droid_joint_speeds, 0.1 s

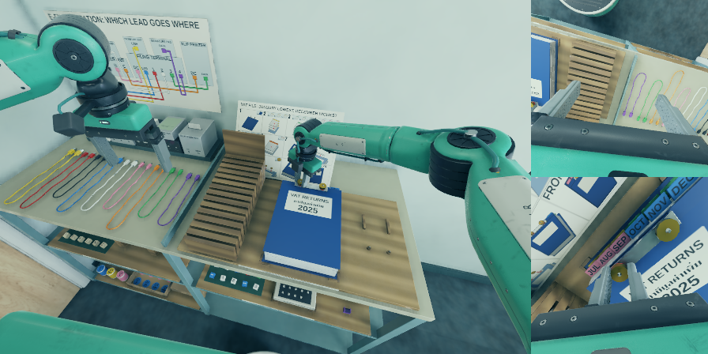R joints 89 7 -113 59 -78 69 91, 715 -26 95, 1 0 -100, -66 -75 -1, 23. L joints 115 69 -94 124 109 -101 57, 435 324 379, 0 0 -100, 0 100 0, 110. Torso joints 703. Base. Camera 137 15 677, 70 11 -70, 16 -99 0

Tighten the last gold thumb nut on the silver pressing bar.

[0.04, -0.02, -0.09, 0.01, 0.07, -0.05, 2.09, 1.00, 0.00, 0.00, 0.00, 0.00, 0.00, 0.00, 0.00, 0.00, 0.000, 0.000, 0.000, 0.00]
